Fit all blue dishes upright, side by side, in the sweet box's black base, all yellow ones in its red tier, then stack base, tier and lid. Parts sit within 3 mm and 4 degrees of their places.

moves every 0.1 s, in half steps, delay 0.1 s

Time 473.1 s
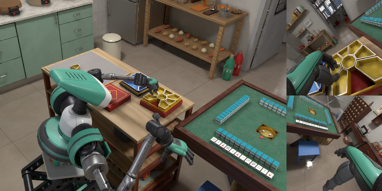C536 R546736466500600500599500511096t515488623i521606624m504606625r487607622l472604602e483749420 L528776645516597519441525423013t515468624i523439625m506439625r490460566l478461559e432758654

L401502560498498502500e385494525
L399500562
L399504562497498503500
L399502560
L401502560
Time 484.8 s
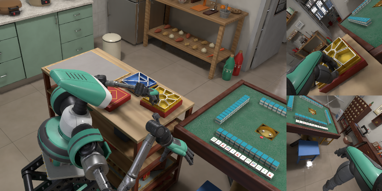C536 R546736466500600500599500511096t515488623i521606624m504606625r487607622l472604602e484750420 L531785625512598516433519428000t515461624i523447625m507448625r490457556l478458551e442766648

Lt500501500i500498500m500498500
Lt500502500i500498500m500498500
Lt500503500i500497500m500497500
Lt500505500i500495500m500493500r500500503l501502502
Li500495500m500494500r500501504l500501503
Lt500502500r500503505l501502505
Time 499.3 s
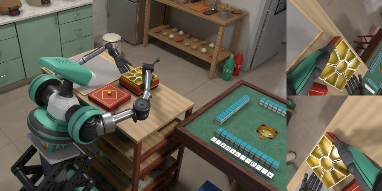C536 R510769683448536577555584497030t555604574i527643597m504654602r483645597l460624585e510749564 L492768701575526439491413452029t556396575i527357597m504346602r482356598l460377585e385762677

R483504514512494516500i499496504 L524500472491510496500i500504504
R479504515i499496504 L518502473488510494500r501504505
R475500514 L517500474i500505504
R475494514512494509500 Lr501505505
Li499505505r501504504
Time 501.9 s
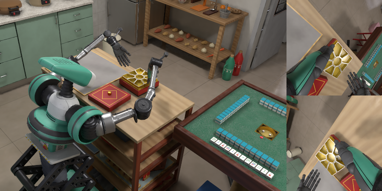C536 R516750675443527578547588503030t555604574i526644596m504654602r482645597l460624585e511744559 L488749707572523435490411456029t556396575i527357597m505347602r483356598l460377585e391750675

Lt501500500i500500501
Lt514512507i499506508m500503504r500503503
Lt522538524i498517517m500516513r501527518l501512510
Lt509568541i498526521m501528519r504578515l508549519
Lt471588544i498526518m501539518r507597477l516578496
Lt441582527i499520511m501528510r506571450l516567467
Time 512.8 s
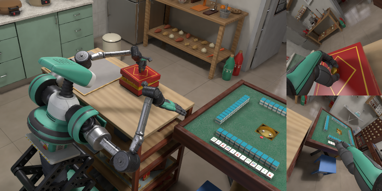C536 R539739538500600499590500544030t555604574i526644596m504654602r482645597l460624585e495752474 L510767694495600508456505410016t514469624i524440625m505437626r490457556l478458551e416730655

L500514498
L498510500
L494504499
L490500500
L488502501502500498500
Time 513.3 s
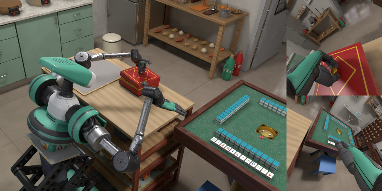C536 R539739538500600499590500544030t555604574i526644596m504654602r482645597l460624585e495752474 L510771694495600507456505410016t514469624i524440625m505437626r490457556l478458551e415731657

L488506501501500494500
L490510500500502492500
L494514501499502494500
L496518501499500496500
R500500502 L500522502
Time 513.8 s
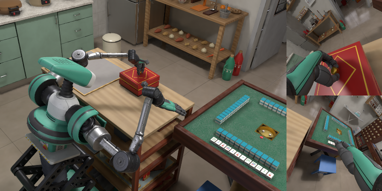C536 R539739538500600500590500544030t555604574i526644596m504654602r482645597l460624585e494752474 L508772694501600508456508411016t515469624i524440625m505436626r490457556l478458551e410731661

L500522502498500498500
L500522502498500500500t502475490i497514494m501515493
hold
Lt504474490i498513495m500514494
hold
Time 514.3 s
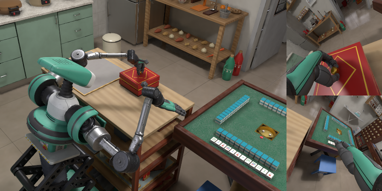C536 R539739538500600500590500544030t555604574i526644596m504654602r482645597l460624585e494752474 L508772694503600508456509410016t515469624i524439625m506436625r490457556l478458551e410731662

L500512502
L500502502
L500486502
L500468500
L500454498
L499456496e504480489
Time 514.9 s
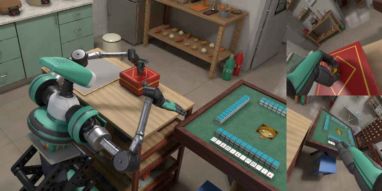C536 R539739539500600499590500544030t555604574i526644596m504654602r482645597l460624585e495752474 L508769694502600508456508410016t516469624i525440625m505436625r490457556l478458551e410730661

L500474498e502486491
L500490500
hold
hold
L502496498501500504500t501474490
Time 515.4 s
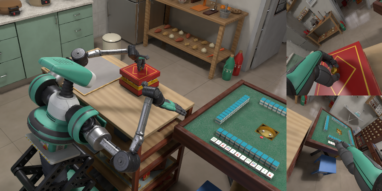C536 R539739538500600499590500544030t555604574i526644596m504654602r482645597l460624585e495752474 L508764694502600508456508410016t516469624i525440625m505436625r490457556l478458551e410728659

L505496497500500508500
L509498496501498512500
L507500496501498512500
L503504497
L500510498
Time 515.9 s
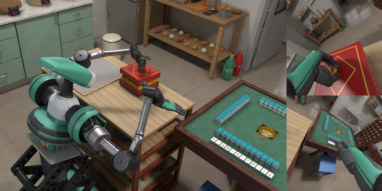C536 R539739538500600499590500544030t555604574i526644596m504654602r482645597l460624585e495752474 L509764694495600508457505410016t515469624i525440625m505436625r490457556l478458551e416729654

L498516500
L498520500
L500520500
L500520500
L500516498
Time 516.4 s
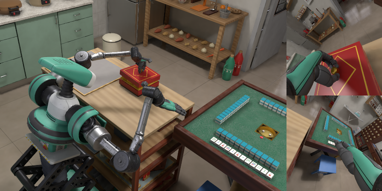C536 R539739538500600499590500544030t555604574i526644596m504654602r482645597l460624585e495752474 L509769694494599508457505410016t515469624i525440625m505436625r490457556l478458551e416730656

L498510498
L494504499
L490502500
L490502500502500498500
L490506500501500494500
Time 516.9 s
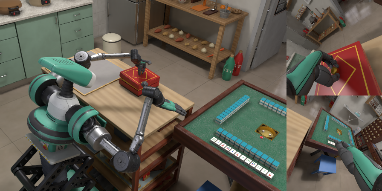C536 R539739538500600499590500544030t555604574i526644596m504654602r482645597l460624585e495752474 L508772693494599508457505410016t515469624i525440625m505436625r490457556l478458551e415731657

L490508500498500492500
L492508500498500492500
L496506501501500494500
L500508500501500496500
L502506500500500498500
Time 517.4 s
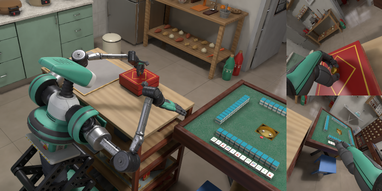C536 R539739538500600499590500544030t555604574i526644596m504654602r482645597l460624585e495752474 L507774694500600508457508410015t515469624i525440625m505436625r490457556l478458551e410732662

hold
hold
L500498500
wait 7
Lt500475491i497512496
Lt500488496i498506498m501507497
Lt501500500i500499500m500500501
Lt500501500m500499500
Lt500501500i500498500m500498500
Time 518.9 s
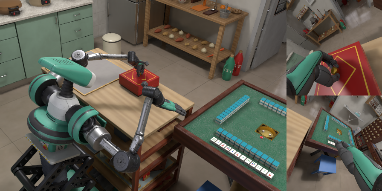C536 R539739538500600499590500544030t555604574i526644596m504654602r482645597l460624585e495752474 L507774694501600508457508410018t515470624i525439625m505435626r490457556l478458551e410732662

Lt500501500i500498500m500498500
Lt500503500i500497500m500497500
Lt500506500i500492500m500494499r500501502l500500502
Lt500505500i499494500m501496499r500502506l500501504
Lr500502504l501503504
Li499499500m501500500r500503504l501502505
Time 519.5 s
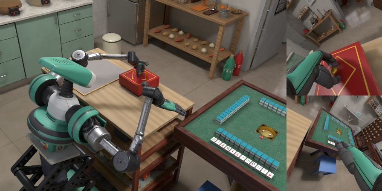C536 R539739538500600499590500544030t555604574i526644596m504654602r482645597l460624585e495752474 L507774693501600508457508410031t515476624i524431625m506429625r490459559l478459554e410732662

L498486500t500506500i500494500m500495500r500502504l500500503
L498462500t500511500i500488500m500489500l500500503
L489438505t500516500i500484500m500485500
L474424512t500514500i500486500m500486500r500500502
L454424523r500499501l501500501
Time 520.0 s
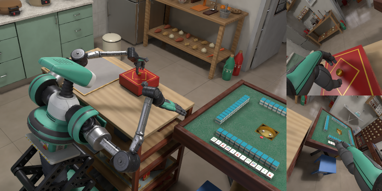C536 R539739538500600499590500544030t555604574i526644596m504654602r482645597l460624585e495752474 L506766694501600508457508410057t515489624i524417625m506417625r490461564l478461558e409730661

L441426530r500499501
L432432536r500499501e443468519
L432438536
L436452533
L445470529
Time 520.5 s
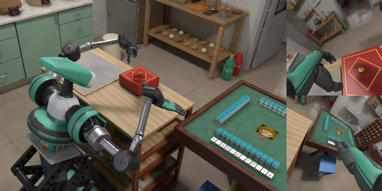C536 R539739538500600499590500544030t555604574i526644596m504654602r482645597l460624585e495752474 L490748703501600508457508410070t515496624i524411625m506410625r490460566l479461559e397722665

L464482521
L484492510
L496498501
hold
hold
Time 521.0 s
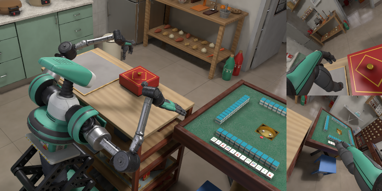C536 R539739538500600499590500544030t555604574i526644596m504654602r482645597l460624585e495752474 L484745706501600508457508410070t515496624i524411625m506410625r490460566l479461559e391722668

hold
hold
hold
hold
hold
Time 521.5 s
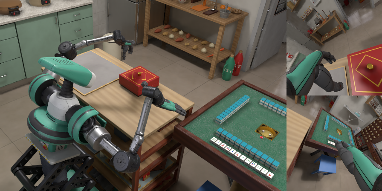C536 R539739538500600499590500544030t555604574i526644596m504654602r482645597l460624585e495752474 L484745706501600508457508410070t515496624i524411625m506410625r490460566l479461559e391722668

hold
hold
hold
hold
hold
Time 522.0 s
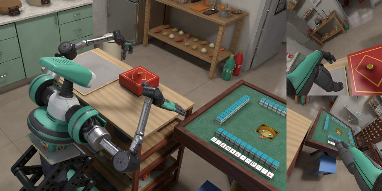C536 R539739538500600499590500544030t555604574i526644596m504654602r482645597l460624585e495752474 L484745706501600508457508410070t515496624i524411625m506410625r490460566l479461559e391722668

done
